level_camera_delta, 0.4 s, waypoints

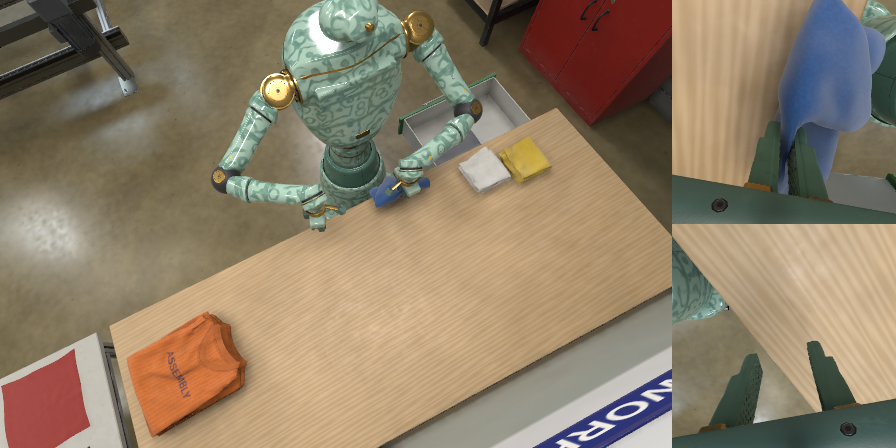R -165 1226 478, 0 100 -1, 8 -1 -100, 41. L 134 1308 624, -3 100 8, -43 -9 90, 9. Base. Camera 2189, -9 93 36, 100 9 0

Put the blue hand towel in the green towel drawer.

R500500500 L500499499500500499497 B541500499
